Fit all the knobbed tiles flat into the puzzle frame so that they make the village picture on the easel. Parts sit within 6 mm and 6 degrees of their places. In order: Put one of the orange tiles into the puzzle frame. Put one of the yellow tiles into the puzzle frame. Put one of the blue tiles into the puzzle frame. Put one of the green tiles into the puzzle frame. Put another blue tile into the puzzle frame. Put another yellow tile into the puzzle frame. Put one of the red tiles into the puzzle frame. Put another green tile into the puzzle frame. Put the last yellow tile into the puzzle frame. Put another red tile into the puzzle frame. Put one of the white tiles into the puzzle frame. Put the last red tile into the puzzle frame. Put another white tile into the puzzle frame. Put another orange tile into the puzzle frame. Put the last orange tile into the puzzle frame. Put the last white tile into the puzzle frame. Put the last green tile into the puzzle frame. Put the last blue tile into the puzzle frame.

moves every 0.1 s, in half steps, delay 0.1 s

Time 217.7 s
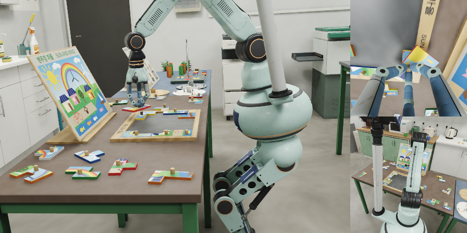C515 R463584621500600501416499555006t500489646i510506646m491505647e525464643

R527500374496566499500
R527500374498568499500
R528500377498566499500
R528500380497564500500
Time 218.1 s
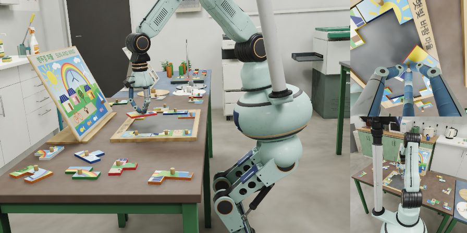C515 R469584594500600501453499588006t500489646i510506646m491505647e525466632

R525500390497562500500
R520504408498554499500
R512516442498536499500
R506530472499518502500
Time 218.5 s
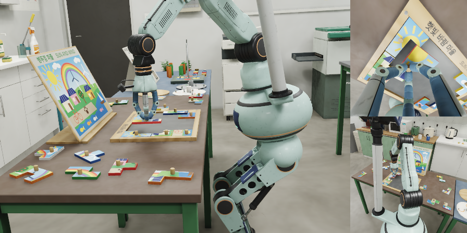C515 R474585571500600501494499600006t500489646i510506646m491505647e526470620

R501530491499508502500
R501524498
R500514500
hold
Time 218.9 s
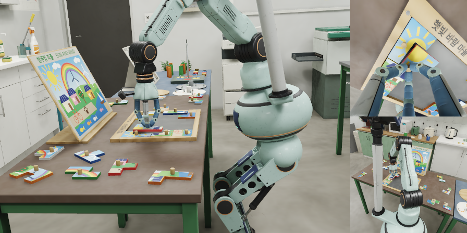C515 R475591569500600500500500600006t500489646i510506646m491505647e524473617

hold
hold
R502500501502498497500
R500502503505496494500
R499504502
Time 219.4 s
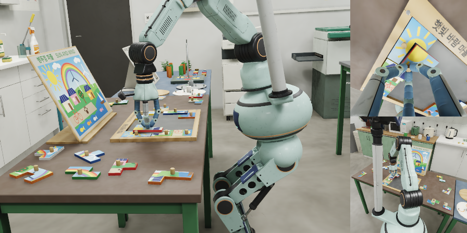C515 R475591569501600501499499600006t500489646i510506646m491505647e524474616

R500506500
R500508500
R500510500
R500510497500498500500
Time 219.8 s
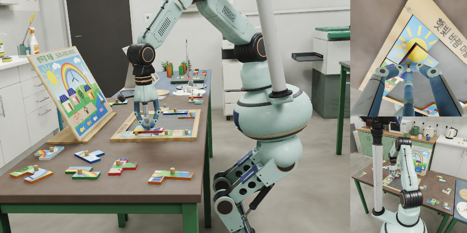C515 R475592570502600502498498600006t500489646i510506646m491505647e522475616

R501508496
hold
R500502500
hold
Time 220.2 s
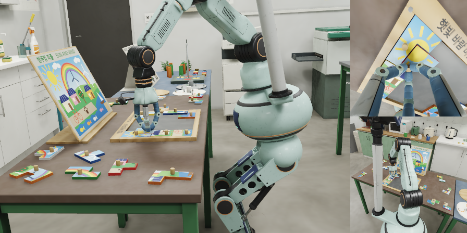C515 R475594569502600502497498600006t500489646i510506646m491505647e522476615

hold
Rt500512494i485491491m515490490
Rt500504498i495497497m505497497
Rt500499500i501500500m499501500
Rt500497500i503502500m498502500
Rt500495500i504502500m496502500
Rt500493500i506504500m493504500
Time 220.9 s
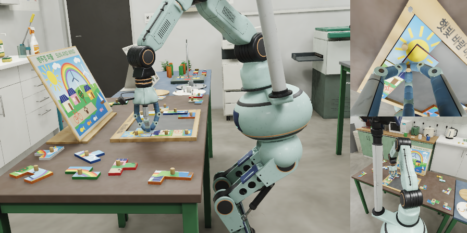C515 R475594569502600502497498600011t500486647i512507647m488507647e522476615

Rt500495500i505503500m495503500
Rt500498500
R500498500i501500500
R500486500
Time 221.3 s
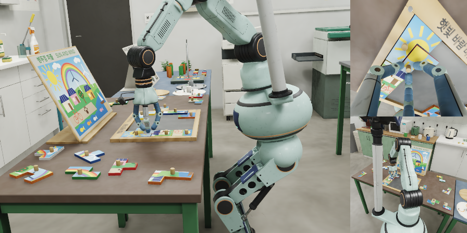C515 R475594569502600502497498600023t500480647i517510646m483510647e522477615

R500474500
R498470506
R496472519
R491482550501504498500
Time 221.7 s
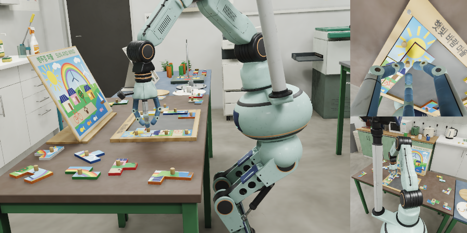C515 R475589570502600502497498600023t500480647i517510646m483510647e523474616

R486494581500508500500
R480500606500510500500
R478500620500510500500
R476500626500510500500
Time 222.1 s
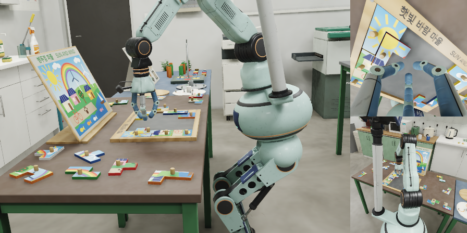C515 R472587586503600502502498600023t500480647i517510646m483510647e524469625

R475500623502510501500
R475500623502510501500
R474500624502510501500
R474500624502508501500
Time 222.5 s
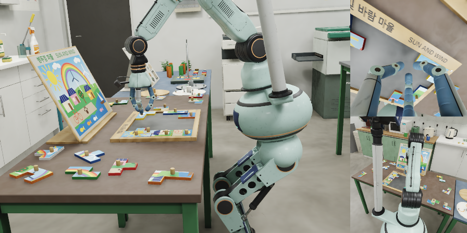C515 R465587617502600501511499599023t500480647i517510646m483510647e524466638

R474498622502508501500
R471500622502510501500
R470500624502510501500
R468500623502510501500
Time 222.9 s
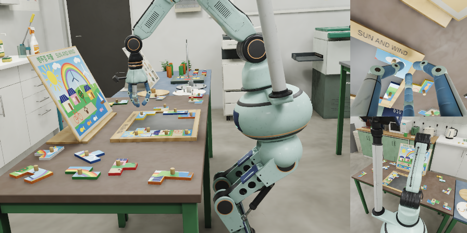C515 R459587644502600501518499598023t500480647i517510646m483510647e522465649

R465500623502510501500
R462500621500510500500
R459500621502510501500
R454500618502510501500
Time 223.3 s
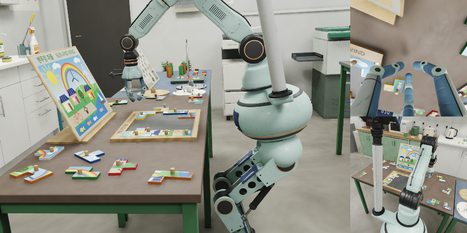C515 R451587671502600500526500597023t500480647i517510646m483510647e518469660

R449500614502510501500
R439500609500510503500
R430500600500508503500
R425502579502508501500
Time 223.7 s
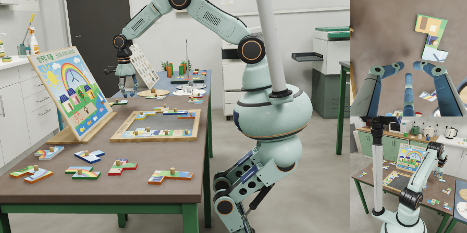C515 R438587696501600499533500594023t500480647i517510646m483510647e511480672

R428504552502508501500
R448508527
R473512510502502501500
R489512502500502503500
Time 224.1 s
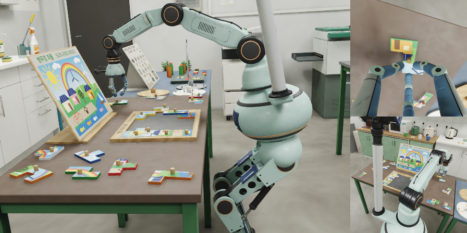C515 R425588706501600500537500593023t500480647i517510646m483510647e503496679

R496512499
hold
hold
hold
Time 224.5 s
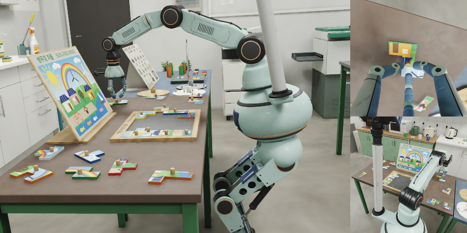C515 R424590706500600500538500593023t500480647i517510646m483510647e502498679

R500504497
R500510497
R500518497
R500522497
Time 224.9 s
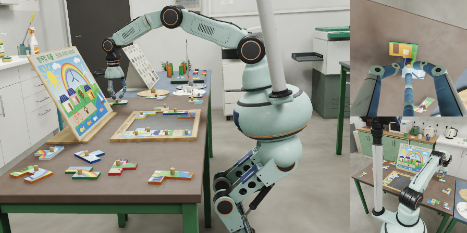C515 R424591706500600500538500593023t500480647i517510646m483510647e501499679

R500520500
R500516500
hold
hold
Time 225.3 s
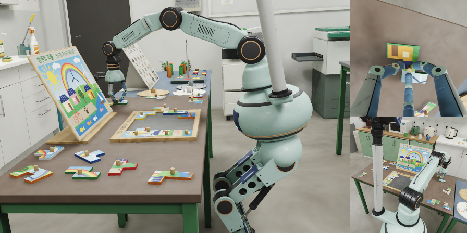C515 R424595705500600500538500593023t500480647i517510646m483510647e501501679

hold
Rt500505500i496498500m505497500
hold
Rt500505500i496498500m505497499
Rt500505500i496498500m506497499
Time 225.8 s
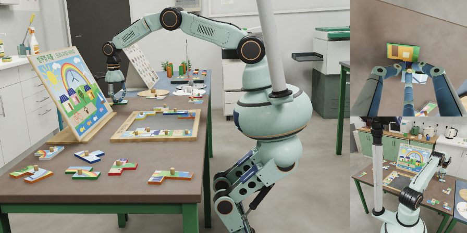C515 R424595705500600500538500593015t500485647i514508647m487508647e501501679

Rt500505500i496498500m505497500
Rt500505500i495497500m502499500
Rt500503499i496498498m504497498
R500502500t500508495i488493493m512493492
Rt500511493i485491490m516491490
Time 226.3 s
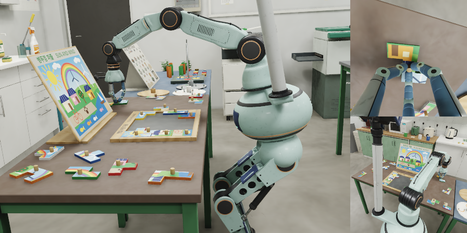C515 R424595705500600500538500593009t500489647i512507648m489506647e501501679

hold
R500496500i486493491m514492491
R500490500
R500474500m514493491
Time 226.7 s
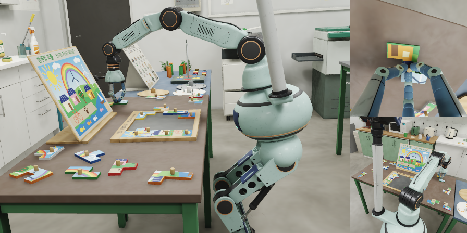C515 R424595705500600500538500593007t500489646i511506646m490505646e501501679

R502454501
R506448492501492498500
R514458478501478498500
R528476458500458500500
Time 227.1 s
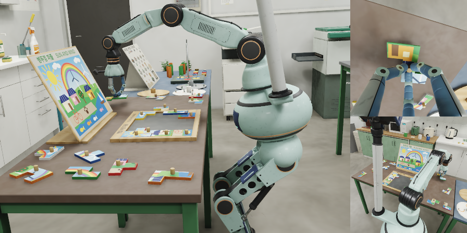C515 R425587705500600500535500594007t500490646i511506646m490505646e502496678

R543490435500436500500
R554496416500422500500i485492491m515492491
R559498409500418500500t500512493i483491489m517491489
R560500407500418497500t500514493i481489488m519490488
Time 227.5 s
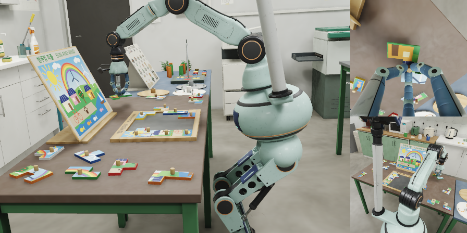C515 R433584691499600500491500600006t500490646i511506646m490505646e509482671

R562500404500416497500t500514492i480489487m520490487
R562500404500416497500
R563500407500416497500
R563500407498416499500
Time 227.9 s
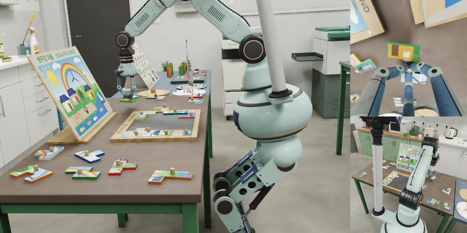C515 R447584671500600500433500574006t500490646i511506646m491505646e517470661

R560498407498418499500
R561498406501416498500
R561500406501416498500
R561500406498418499500
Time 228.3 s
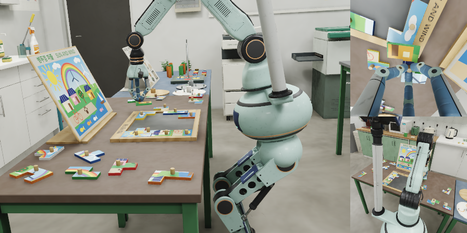C515 R461584650500600501402499519006t500490646i511506646m491505646e526462653

R561500406498418499500
R561500406500416497500
R561500406500416497500
R556500412498420499500
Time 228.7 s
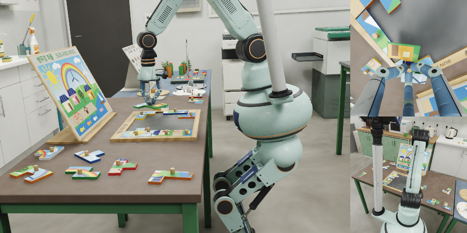C515 R475584629500600501410500456006t500490646i511506646m491505646e532458646

R551500423498426499500
R537508443498444499500
R521524468498468499500
R508532486500486500500t500511494i483491489m517492489
